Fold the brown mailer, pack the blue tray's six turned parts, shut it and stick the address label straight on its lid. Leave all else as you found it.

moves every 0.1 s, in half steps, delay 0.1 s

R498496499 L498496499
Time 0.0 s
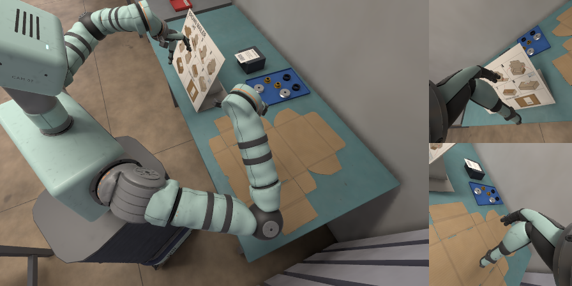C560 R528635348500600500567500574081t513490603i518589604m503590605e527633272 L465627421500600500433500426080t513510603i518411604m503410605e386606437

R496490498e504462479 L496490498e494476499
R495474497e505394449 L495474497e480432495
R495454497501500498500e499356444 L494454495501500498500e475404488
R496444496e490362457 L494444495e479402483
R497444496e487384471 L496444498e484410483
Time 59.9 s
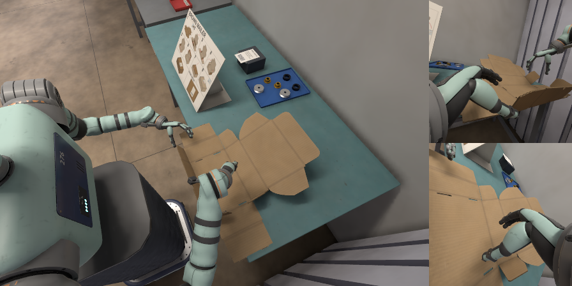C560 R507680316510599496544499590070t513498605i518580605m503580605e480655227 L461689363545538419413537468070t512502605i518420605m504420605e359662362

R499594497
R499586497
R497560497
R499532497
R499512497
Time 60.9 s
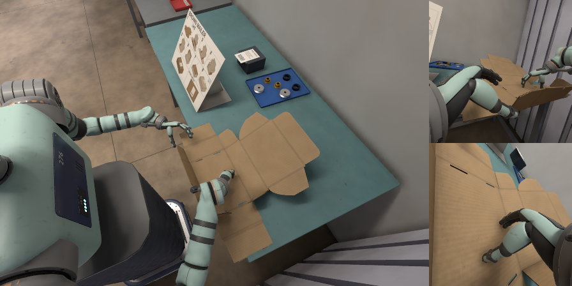C560 R507698317510599496544499590071t512497604i517581605m503580605e475659226 L461689363545538419413537468070t512502605i518420605m504420605e359662362

L503496499
hold
Rt503502500
hold
Rt503503500
Rt503503501
L510498482
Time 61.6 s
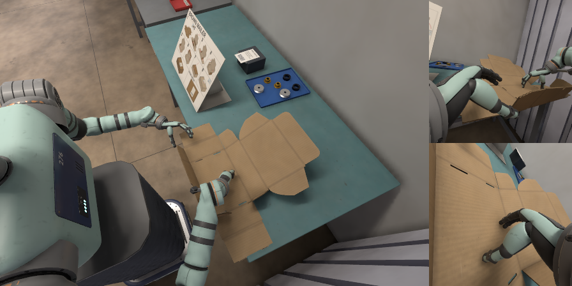C560 R507698316510599497543498590071t512497604i517581606m503580605e475659226 L461689363545538419413537468070t512502605i518420605m504420605e359662362

L527496453
Ri501499499 L543490451
Rt504504501 L552480481
L558478501
Ri501499500 L565480500
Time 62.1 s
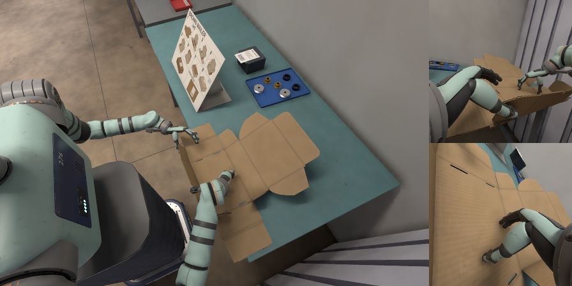C560 R507698317510599496544499590071t512497604i518581605m503580605e476659226 L473686356545537419413537468071t512504605i518420605m504420605e366665362

L567486485499502502500
Ri501499501 L562494468500506504500t501498500
Rt504505501m500501500 L553502453504510506500t501497500
L540508441503512508500
Rt504505501 L523512436503514508500t500497500
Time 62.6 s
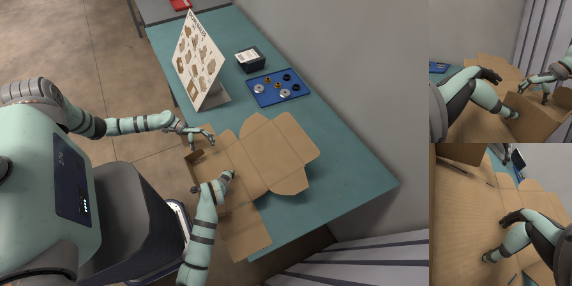C560 R507698317510599496543499590071t512497604i518581605m503580605e476659226 L487685348539540417410534474070t513503604i518420605m504420605e381666365

L505512437505514509500
L493512445503512508500
Rt504506501 L487510460502510505500
L493500495500500500500
L508482547499488493500t500501500
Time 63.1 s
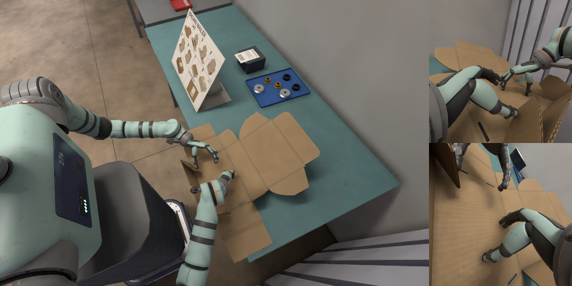C560 R507698316510599496543499590071t512497604i518581605m503581605e476659226 L487689335527544414405528485067t513500604i518420605m504420605e382666365

L504472582496482490500
L479476591497480488500t499502500
Ri500498500 L455484590496482490500t500502500
L445492589t500501500
Rt504506501 L450498581497494501500
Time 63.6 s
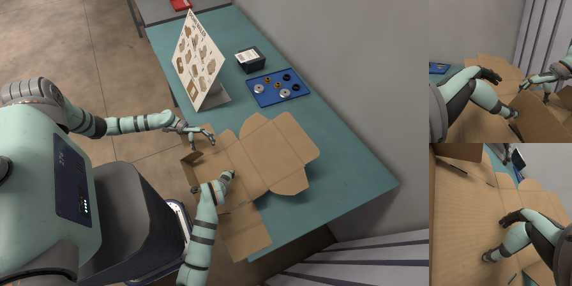C560 R507698316510599496543499590071t513497604i518581605m503581605e476658226 L482684357543538418412536470069t513502604i518420605m504420605e374664367

Ri500498501 L466500566497494507500
Ri500498501 L488502545496492516500
Rt505507501 L513502525492488525500
L528502512491486531500
L532502507492486534500
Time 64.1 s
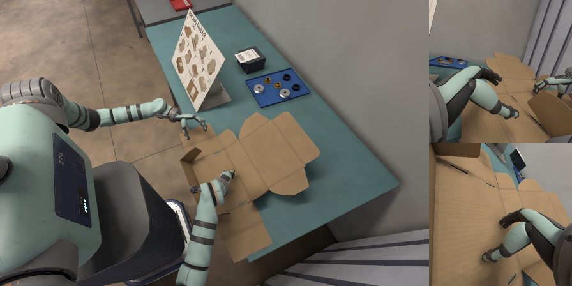C560 R507698316510599496543499590071t512498604i518581605m503581605e476658226 L478685371544540420410521461070t513502604i518420605m504420605e371659376

L534502508492486534500
L531504509490486533500
Ri500497500 L531502509491486531500
L532500507493486532500
L531502509492484534500
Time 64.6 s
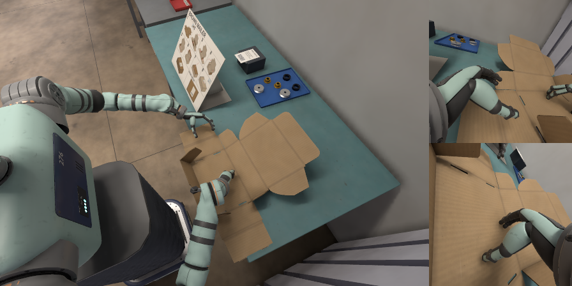C560 R507698316510599496543499590071t512497604i518581605m503581605e476658226 L488687373540548422416487448070t513502604i518420605m504420605e379648393

Rt505508502 L530502511490484533500
L531502509490484533500
L531502509492486534500
Rt505508501 L532500507492486534500
Ri499497501 L532500507492486534500
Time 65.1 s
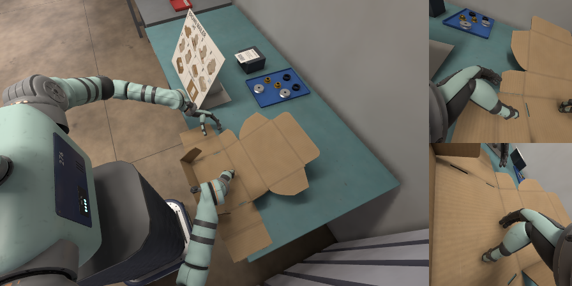C560 R507698317510599496543499590071t512497605i518581605m503581605e476658226 L496688376536552423432458440070t513502604i518420605m504420605e392642398

Rt502504501i500497501m500499500 L531502509492486534500
Rt501507501i500495501m500497500 L533502510490486533500
Rt501510501i500493501m500496500 L532502507490486533500
Rt501512501i500492501m500496500 L532502507492486534500
Rt501511501 L530500495488492528500
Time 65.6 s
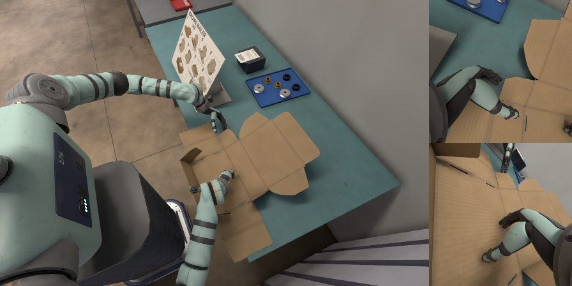C560 R507698317510599496543499590069t512497605i517580605m503578605e475659226 L504690378530555422455436438070t513502604i518420605m504420605e409637398

Rt501510501i500494500m500499500 L528498475479504515500
Rt501507501i500495500m500501500 L518488462476510505500
Rt501505500i500497500m500502500 L504474465480510500500
Rt501504500m500503500 L485462468487508499500
Ri500499500 L468456463
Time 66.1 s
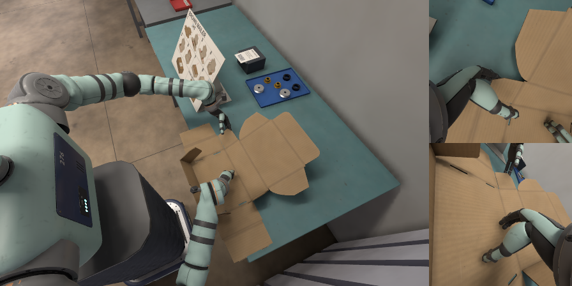C560 R507698317510599497543499590069t512497604i517579605m503578605e475659226 L508686371521543412460422452070t513502604i518419605m504420605e415637396

Rt501504501 L468458452i500500501
Rt501503501i500500501 L480462439
L497474431
Rm500501500 L510490426i499502500
Ri501500500 L523508430i499503500
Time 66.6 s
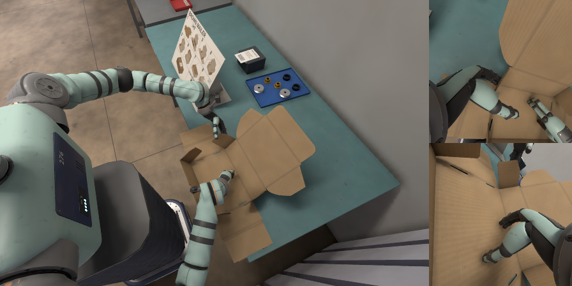C560 R507698317510599497543498590070t511497604i517579606m503579605e475659226 L503678357520543412459422453071t513502604i518417605m504419605e412636398

Rt502504501i501499500 L534522441
Rt501507501i501497500m500499500 L535528458
L528528475i501501500
L505506498
L473470523
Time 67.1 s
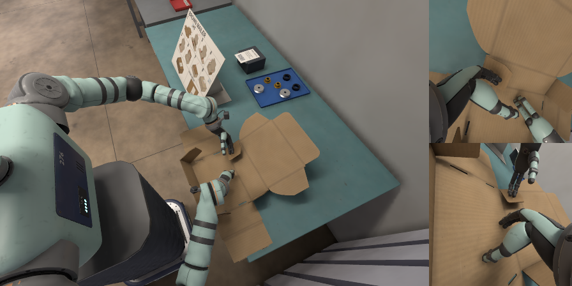C560 R507698317510599497544499590070t512497605i518580605m503579605e475659226 L510683345520542411459421454069t513502604i518421605m504419605e419640391

Rt501505500i500498500 L457456549i500499500
Rt501504500i500499500 L461468572i500498500
Rt501503500m500501500 L473482563
L489492530
Rt501502501
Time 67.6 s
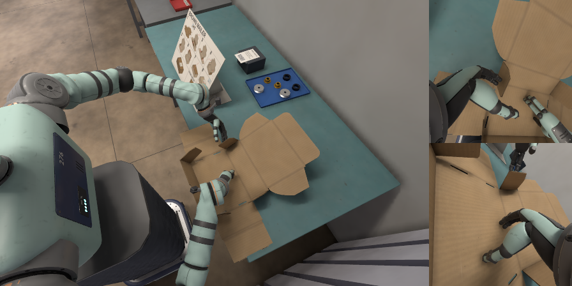C560 R507698317510599497544498590070t511497604i517580605m503579605e475659226 L502677359520542412459422453070t513502604i518420605m504419605e410634400

Ri501500500
hold
L507492505492496499500t500505500i500494500m500494500
L521484518478492495500t500509499i500492499m500491500
L529480523471488492500i500493499
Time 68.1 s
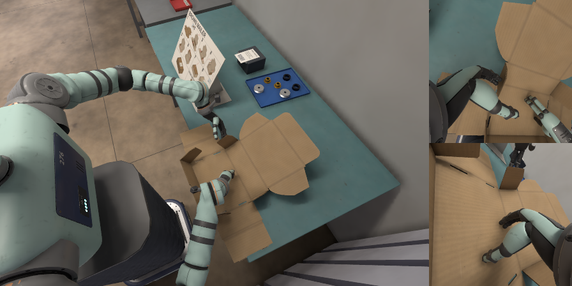C560 R507698317510599496544499590070t512497604i517580605m503580605e475659226 L504675361523535409459419459079t513506604i518414605m503415605e410635399

L533478525469486491500i500497499
L533478525468486493500
L533478525468486493500
L533480505473488493500
L535486469483492495500
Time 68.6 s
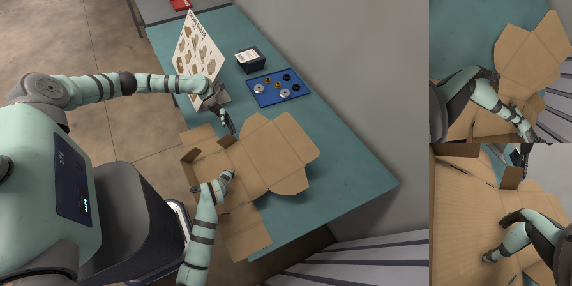C560 R507698317510599496544499590070t512497604i517580605m503580605e475659226 L513669367535508407457413477080t513511603i518411604m503411605e414639395

Rt501502500 L514494452495496491500
L476502455506498481500
L454504465513498471500
L454500476514500467500
L458500482514502467500
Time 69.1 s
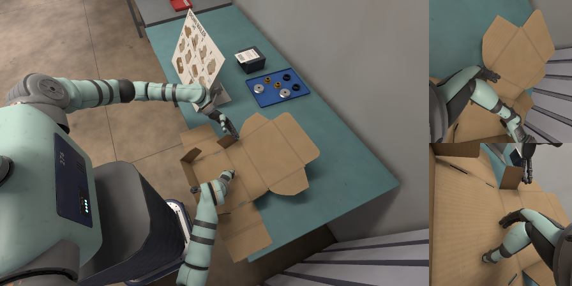C560 R507698317510599497544499590070t512497604i518580605m503580605e475659226 L510669357538503408443422474080t513511603i518411604m504411605e404646392

L462502482511500468500
L465506481511500468500
L462508482514502467500m498499500
L460510481514502467500
L460514481511500468500m497499500
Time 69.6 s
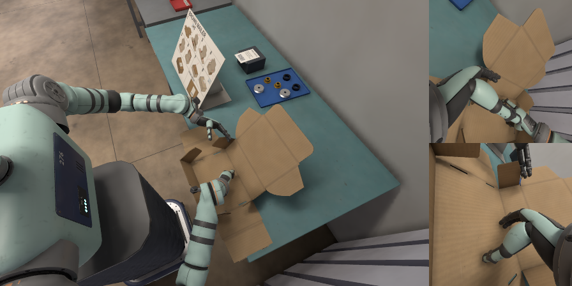C560 R507698317510599497544499590070t512497604i518580605m503580605e475659226 L500670352538503408422447466080t513511603i518411604m505410605e389655385

L457518479511500474500
L451520477507500483500
L455522479505500487500m497500500
L466524483506500485500
L479522489507502479500
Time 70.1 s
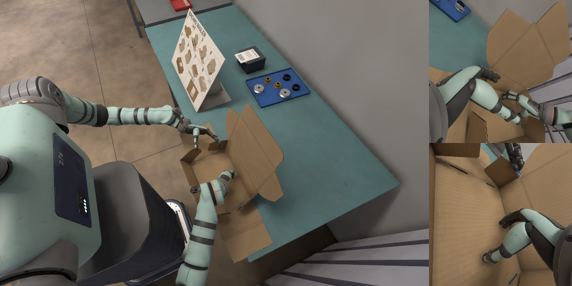C560 R507698317510599497544499590070t512497604i517580605m503580605e475659226 L488675347540504408414468461080t513511603i518411604m504411606e377662373

L488520493510502472500m497499499
L493514495510500476500m496499499
Lm496498499
hold
L500502500
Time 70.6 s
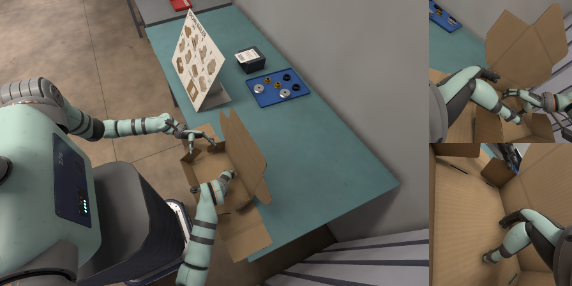C560 R507698317510599496544499590070t512497604i517580605m503580605e475659226 L486678346540503409409487460080t513511603i518411604m503411605e376666364

hold
L503504499500500500500t500490501i500505501m500506500
L504504500501502498500t500484501i500511501m500512500
L504506500502502496500t500484501i500512501m500512500
L504506500502500496500t500487500m499512500
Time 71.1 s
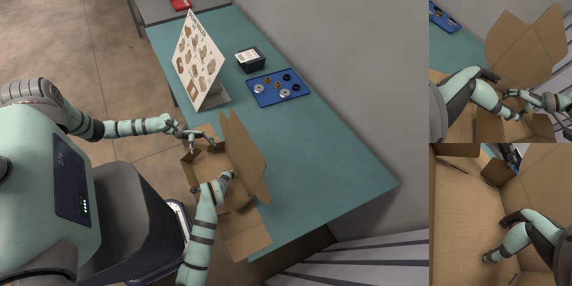C560 R507698317510599496544499590070t512497604i517580605m503580605e475659226 L486678346540504408409489460068t513500604i518419606m504419605e377667362

L504504500502500496500t500494500i500508499m499512500
L504504502502502494500t500494500i500509499m499505500
L504504502502502494500i500503500m499505500
L504504500502500494500t499499500m499500500
L504504500502500494500t499489499i500505500m499504500
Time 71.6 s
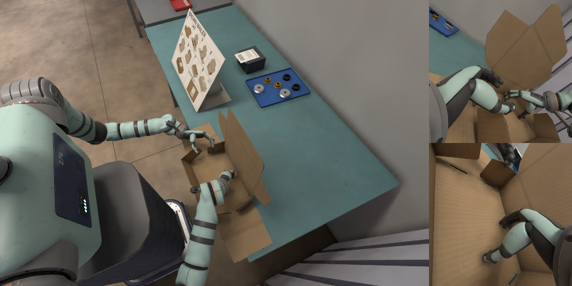C560 R507698317510599497544499590070t512497604i518580605m503580605e475659226 L487679347540503408408495460047t514489605i518430605m504430605e379668360

L504504500502500494500t500480497i500514499m500507499
L504506500502500494500t500475494i500518497m500509498
L504506500502500494500t500487497i500511498m499506499
L504504500502500494500t499501500i500501500m499501500
L504502500502502494500t498511503i500494501m499497501
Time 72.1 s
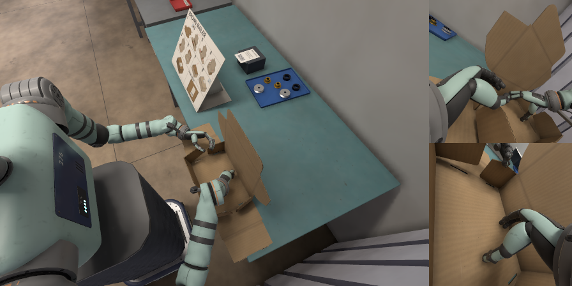C560 R507698317510599497544499590070t512497604i518580605m503580605e475659226 L488680347541504409409502459013t515468601i518445603m504439604e381668357

L504504500502502494500t498513503i500493501m499496501
L504504500500500496500t498512502i500494501m499496501
L507506494502500496500t498510502i500495501
L512506481t497509501m499497501
L515506469501500498500i500497500m499497500
